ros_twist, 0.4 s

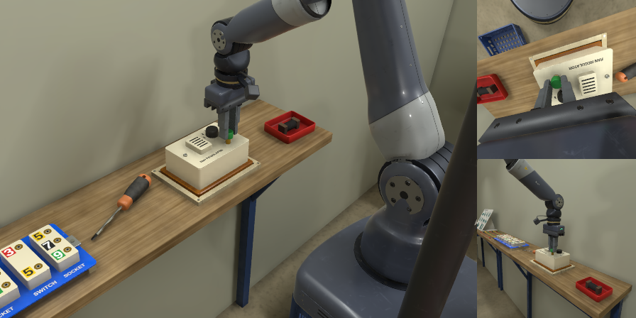R 511 32 107, 1 0 -100, -13 99 0, 20. Base. Camera -242 671 720, 61 -55 -57, -64 -76 4

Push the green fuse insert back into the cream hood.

twist: {linear: {x: 0.000, y: 0.000, z: -0.022}, angular: {x: 0.00, y: 0.00, z: 0.00}}
gripper: {position: 0.000}
cmd_vel: {linear: {x: 0.000, y: 0.000}, angular: {z: 0.000}}
